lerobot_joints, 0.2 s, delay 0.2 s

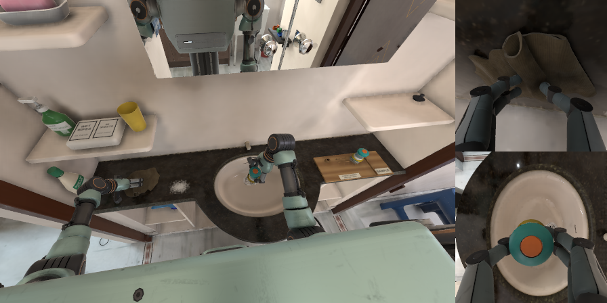R joints 6 1 105 17 -109 5, 440 -182 942, 1 26 -97, 100 0 1, 36, tips 0 -28 145, 12 25 146, -12 25 146. L joints 10 28 61 54 -51 -125, 546 423 820, 48 -22 -85, 20 97 -14, 29, tips 0 23 145, 12 -22 146, -12 -23 147. Torso joints 853. Base. Camera 123 -10 1604, 57 -8 -82, -14 -99 0
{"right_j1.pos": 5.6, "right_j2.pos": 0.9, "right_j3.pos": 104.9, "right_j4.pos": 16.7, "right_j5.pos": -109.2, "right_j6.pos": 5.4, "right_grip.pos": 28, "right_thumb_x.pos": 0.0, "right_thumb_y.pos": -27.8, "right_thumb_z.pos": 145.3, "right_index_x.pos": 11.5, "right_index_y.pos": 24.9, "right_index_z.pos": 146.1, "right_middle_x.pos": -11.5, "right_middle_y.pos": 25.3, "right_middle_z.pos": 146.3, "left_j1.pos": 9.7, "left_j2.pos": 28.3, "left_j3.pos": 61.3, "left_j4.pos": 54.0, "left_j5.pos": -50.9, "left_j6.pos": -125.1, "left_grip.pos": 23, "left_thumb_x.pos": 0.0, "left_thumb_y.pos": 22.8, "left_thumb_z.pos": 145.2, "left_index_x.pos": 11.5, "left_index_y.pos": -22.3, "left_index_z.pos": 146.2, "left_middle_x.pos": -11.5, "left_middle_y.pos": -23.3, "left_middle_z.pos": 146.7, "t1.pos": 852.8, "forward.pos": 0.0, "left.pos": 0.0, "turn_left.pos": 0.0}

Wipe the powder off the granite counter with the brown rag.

{"right_j1.pos": 5.7, "right_j2.pos": 0.9, "right_j3.pos": 105.0, "right_j4.pos": 16.7, "right_j5.pos": -109.3, "right_j6.pos": 5.5, "right_grip.pos": 17, "right_thumb_x.pos": 0.0, "right_thumb_y.pos": -2.8, "right_thumb_z.pos": 136.8, "right_index_x.pos": 11.5, "right_index_y.pos": 6.8, "right_index_z.pos": 140.1, "right_middle_x.pos": -11.5, "right_middle_y.pos": 5.3, "right_middle_z.pos": 139.4, "left_j1.pos": 3.4, "left_j2.pos": 25.0, "left_j3.pos": 71.5, "left_j4.pos": 47.7, "left_j5.pos": -51.3, "left_j6.pos": -117.3, "left_grip.pos": 26, "left_thumb_x.pos": 0.0, "left_thumb_y.pos": 26.0, "left_thumb_z.pos": 146.8, "left_index_x.pos": 11.5, "left_index_y.pos": -23.2, "left_index_z.pos": 146.0, "left_middle_x.pos": -11.5, "left_middle_y.pos": -22.8, "left_middle_z.pos": 146.1, "t1.pos": 852.5, "forward.pos": 0.0, "left.pos": -0.1, "turn_left.pos": 0.0}
